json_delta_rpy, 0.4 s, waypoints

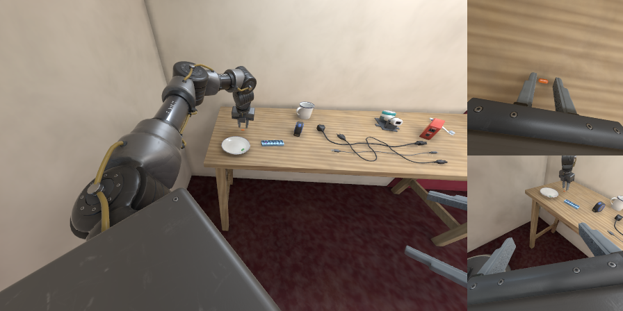R 448 -68 215, 6 92 -38, 93 9 36, 110. L 644 603 34, 28 24 -93, 64 -77 -1, 29. Camera 105 63 494, 49 56 -67, 76 -66 0

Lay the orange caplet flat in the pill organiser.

{"right": {"position": {"x": 0.2, "y": 0.0, "z": -0.1}}, "left": {"position": {"x": -0.3, "y": 1.9, "z": -18.5}, "rotation": {"roll": -0.3, "pitch": -0.4, "yaw": 0.5}, "grip": 0.26}}
